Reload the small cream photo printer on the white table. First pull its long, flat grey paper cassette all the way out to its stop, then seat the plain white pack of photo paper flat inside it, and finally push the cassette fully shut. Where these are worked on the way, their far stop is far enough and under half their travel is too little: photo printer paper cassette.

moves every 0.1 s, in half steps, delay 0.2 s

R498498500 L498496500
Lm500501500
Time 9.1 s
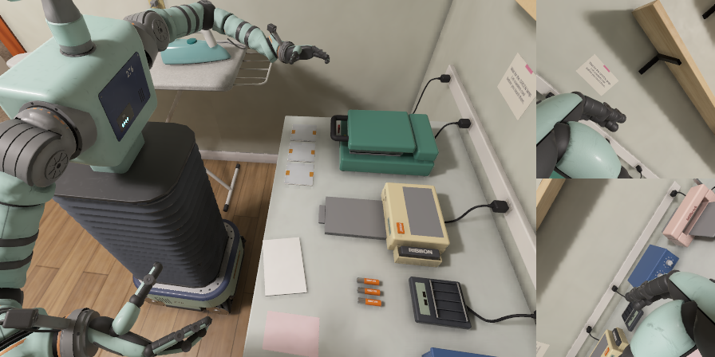C550 R463599283570491571568537437081t513490603i518589604m503590605e358633293 L522605449504485401400502495081t513510603i518411604m503411605e437599528

Li498500500m500516499
Li496500500m500537488
R498496502 L498498502i496500500m501548468
Li497500500m502537463
Lm501517472
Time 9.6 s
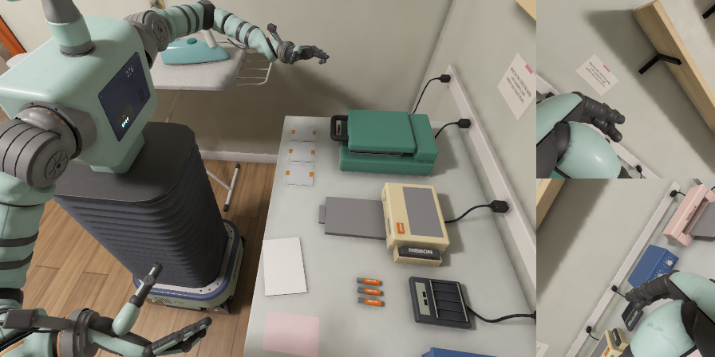C550 R463599283570492571568537437081t513490603i518589604m503590605e358633293 L522605449504485401400502495074t513510603i515411604m503437600e437599528

hold
Lm500502494
Lm500500496
Rm500499500
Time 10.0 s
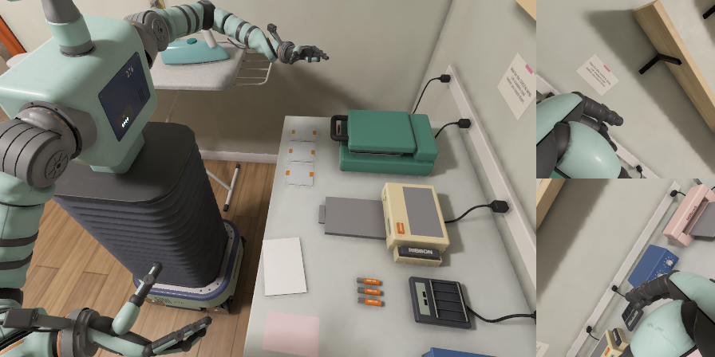C550 R463598283570492571568537437081t513490603i518589604m503590605e358633293 L522605449504485401400502495061t513511603i513411604m505463567e437599528

Ri498500500m500484499
Ri496500500m500463488
Ri496500500m501452468
Ri497500500m502463463
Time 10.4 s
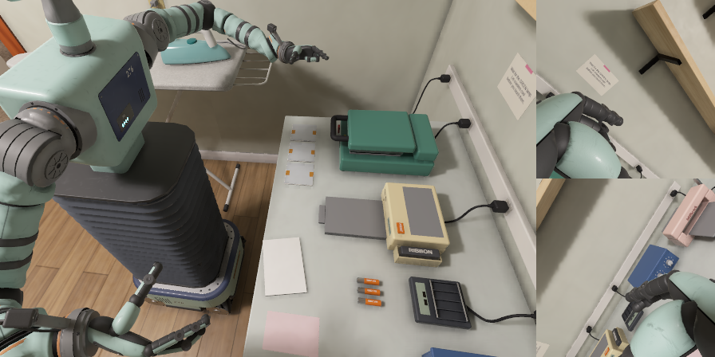C550 R463598283570492571568537437081t513490603i517589604m503586605e358633293 L522605449504485401400502495061t513511603i513411604m505463563e437599528

Rm502483472
hold
Rm500498494
Rm500500496
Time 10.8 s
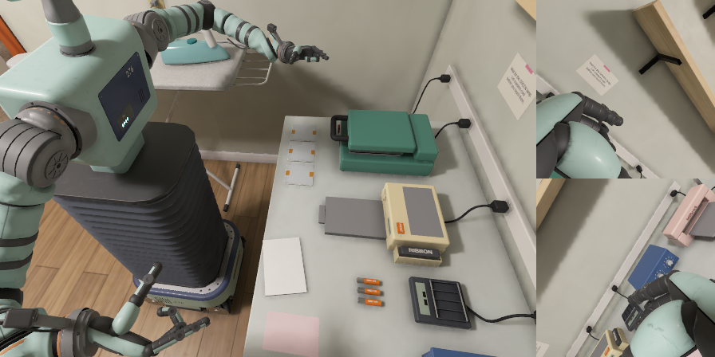C550 R463598283570492571568537437061t513490603i513589604m505537568e358633293 L522605449504485401400502495061t513511603i513411604m505463563e437599528

R500500502496498497500t500504501i500496501 L497498495503502496500t500494501i500505501
R503502506491496493500 L495502489507504491500t500489501i500511501
R509504511483492490500t500504501i500495501m500500499 L496506483514506486500t500488501i500512501
R514508516478488487500t500503501 L495508479519506480500t500487500i500513500
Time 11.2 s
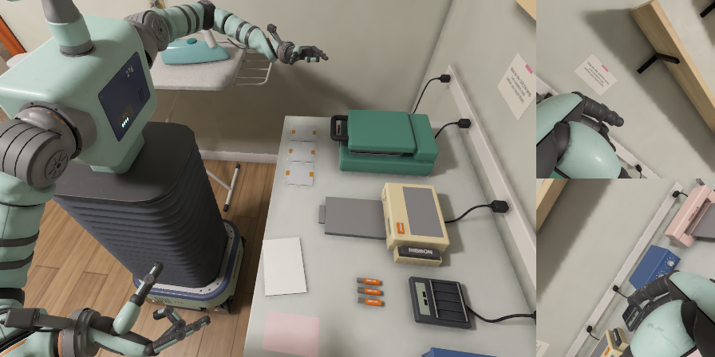C550 R463599283570492571569535437060t513490603i513588604m505537563e359634293 L522605448504486401400503496059t513510604i513412604m505463563e437599528

R516510518474486484500t500513502i500488502m500500498 L491508475521508477500t500488500i500513500
R515510520472484484500t500503500i500497500m500499500 L492508471522510475500t500488500i500513500
R515512520472484484500t500508501i500491501m500500499 L492510471522510475500t500494500i500505500m500500499
R513510520472484484500t500518500i500480499m500500498 L492510473524510475500t501483498i501515498m501500497
